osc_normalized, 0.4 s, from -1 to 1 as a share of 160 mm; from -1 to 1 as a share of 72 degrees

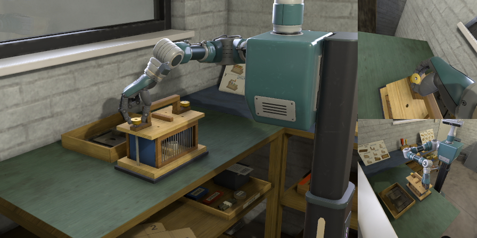R 480 82 1041, -2 1 -100, 79 61 -1, 24, tips 15 28 124, 23 67 125, 6 66 125, -10 43 56, -22 42 51. Base. Camera -316 1100 1486, 50 -80 -33, -85 -53 -1

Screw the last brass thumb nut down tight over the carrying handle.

[-0.005, 0.001, -0.005, 0.000, -0.003, -0.166, 0.81, 0.000, 0.000, 0.000, 0.000, 0.000, 0.000, 0.000, 0.000, 0.000, 0.000, 0.000, 0.000, 0.000, 0.000, 0.000, 0.000, 0.000, 0.000]
